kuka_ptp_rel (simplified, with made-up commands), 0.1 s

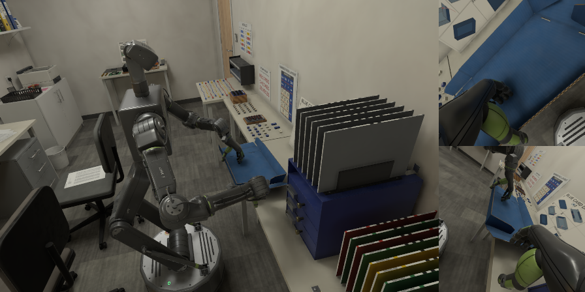R joints 14 61 -20 95 105 -65 -67, 413 -302 84, 5 18 -98, 32 93 19, 66, tips 15 6 124, 21 88 125, 4 88 125, -12 88 122, -27 87 110. L joints 34 28 -58 112 28 -92 55, 392 80 29, -29 2 -96, -95 10 29, 77, tips 15 2 124, 20 -91 125, 4 -90 125, -12 -87 121, -27 -87 110. Torso joints 446. Base. Camera 180 -1101 834, 11 86 -50, 98 -19 -10

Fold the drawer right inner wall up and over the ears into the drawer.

R: PTP_REL {A1 0.15, A2 -0.73, A3 -2.12, A4 -0.13, A5 -0.79, A6 2.16, A7 0.05}
R: GRIP(66.1)
L: GRIP(74.7)
